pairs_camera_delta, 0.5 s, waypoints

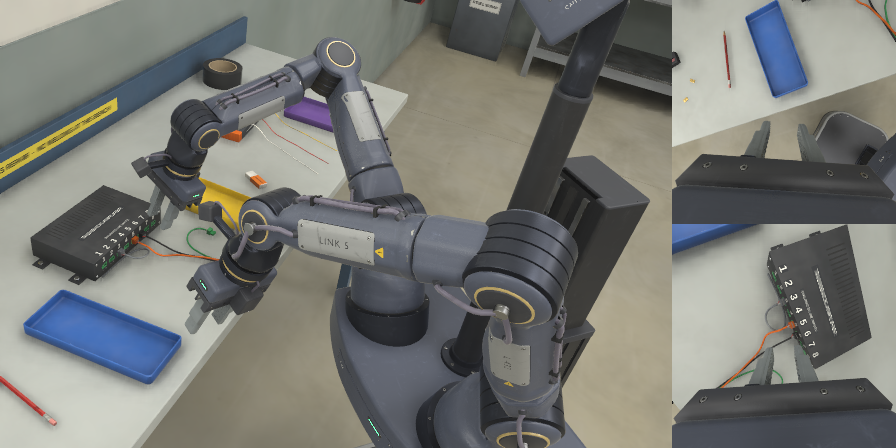R -336 -14 1233, -43 69 57, -69 -66 28, 29. L -187 138 934, -49 65 58, 65 -17 74, 39. Camera 854, 16 -79 -59

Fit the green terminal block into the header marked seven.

R: position x=+28 y=-12 z=+29 rotation rx=+15.6 ry=-27.7 rz=-27.5 | L: position x=+0 y=+0 z=+0
